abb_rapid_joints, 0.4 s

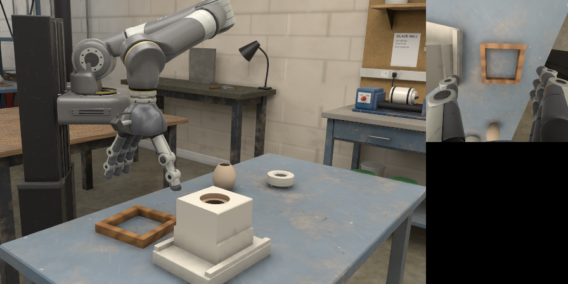R joints 1 68 -84 131 53 85 67, 215 -362 145, 1 0 -100, -76 65 -1, 152, tips 0 -93 176, 30 91 178, 0 91 178, -30 90 178. Torso joints 894. Base. Camera 242 -1331 459, 14 96 -23, 99 -13 3
MoveAbsJ [1.0,68.3,-83.8,131.4,52.9,84.8,66.6], vmax, fine, tool0;
g_MoveTo 152.3;
Set_thumb [0.0,-92.7,175.6];
Set_index [30.3,90.8,178.1];
Set_middle [0.0,90.5,177.9];
Set_ring [-30.3,90.4,178.2];
Set_torso [893.8];
Set_base [0.0,0.0,0.0];

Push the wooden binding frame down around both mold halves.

MoveAbsJ [3.7,72.7,-76.7,133.7,63.1,81.1,61.1], vmax, fine, tool0;
g_MoveTo 151.8;
Set_thumb [0.0,-92.5,175.5];
Set_index [30.3,90.7,178.2];
Set_middle [0.0,90.4,177.9];
Set_ring [-30.3,89.5,178.2];
Set_base [0.1,0.0,0.0];
